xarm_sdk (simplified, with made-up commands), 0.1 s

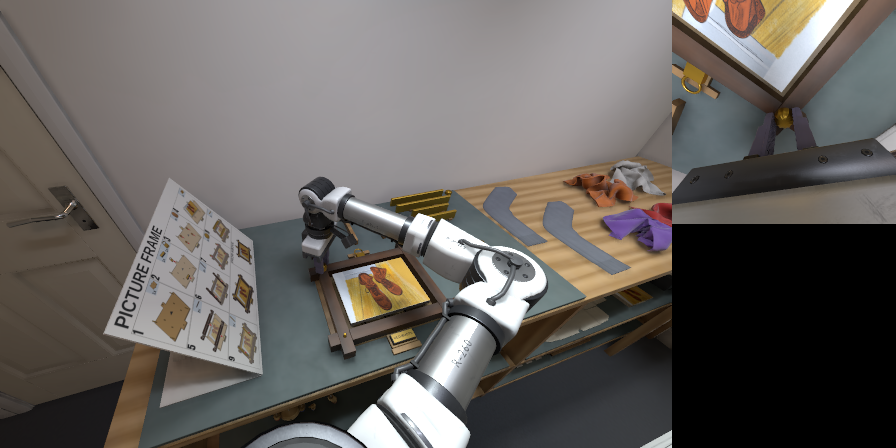R 698 -125 907, -1 -1 -100, -77 63 0, 24. Base. Camera 251 -25 1428, 74 -23 -64, -30 -96 0
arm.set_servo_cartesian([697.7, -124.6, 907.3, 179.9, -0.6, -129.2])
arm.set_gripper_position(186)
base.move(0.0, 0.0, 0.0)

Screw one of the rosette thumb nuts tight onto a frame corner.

arm.set_servo_cartesian([697.9, -123.8, 907.3, 179.8, -0.5, -129.2])
arm.set_gripper_position(271)
